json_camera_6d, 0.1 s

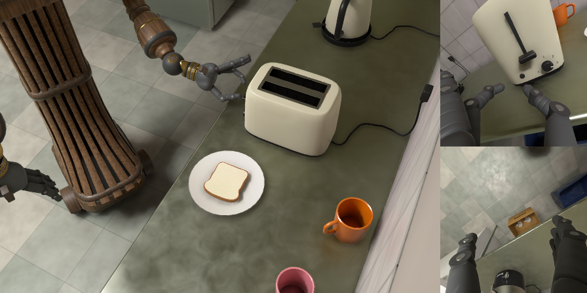R -447 133 1044, 5 59 80, 85 -45 28, 126, tips 0 -75 145, 23 74 147, 0 74 147, -23 74 147. L 63 -189 1492, 93 36 -12, -36 93 3, 31, tips 0 25 145, 23 -100 131, 0 -24 147, -23 -100 131. Camera 1150, -5 -59 -80
{"right": {"position": [-0.447, 0.133, 1.044], "rotation": [-0.530, -0.667, 0.524, 0.846, -0.453, 0.279], "gripper": 0.126, "thumb": [0.000, -0.075, 0.145], "index": [0.023, 0.074, 0.147], "middle": [0.000, 0.074, 0.147], "ring": [-0.023, 0.074, 0.147]}, "left": {"position": [0.063, -0.189, 1.492], "rotation": [-0.119, -0.015, -0.993, -0.357, 0.933, 0.029], "gripper": 0.031, "thumb": [0.000, 0.025, 0.145], "index": [0.023, -0.100, 0.131], "middle": [0.000, -0.024, 0.147], "ring": [-0.023, -0.100, 0.131]}}

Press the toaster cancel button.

{"right": {"position": [-0.447, 0.133, 1.044], "rotation": [-0.530, -0.667, 0.524, 0.847, -0.453, 0.280], "gripper": 0.126, "thumb": [0.000, -0.075, 0.145], "index": [0.023, 0.074, 0.147], "middle": [0.000, 0.074, 0.147], "ring": [-0.023, 0.074, 0.147]}, "left": {"position": [0.069, -0.190, 1.493], "rotation": [-0.096, -0.001, -0.995, -0.340, 0.940, 0.032], "gripper": 0.031, "thumb": [0.000, 0.025, 0.145], "index": [0.023, -0.103, 0.129], "middle": [0.000, -0.024, 0.147], "ring": [-0.023, -0.103, 0.129]}}
